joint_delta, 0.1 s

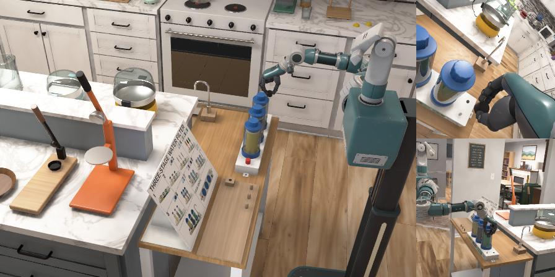R joints 115 114 -113 109 79 -57 2, 374 -522 1051, -1 0 -100, 100 -9 -1, 18, tips 15 27 124, 24 59 125, 7 63 126, -10 43 56, -22 41 51. Torso joints 790. Base. Camera 415 1377 2185, 10 -79 -60, -99 -14 2

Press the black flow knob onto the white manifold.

R495500399494420602578486t500514496i499497499m499491496r500500500l500500500 B500500500
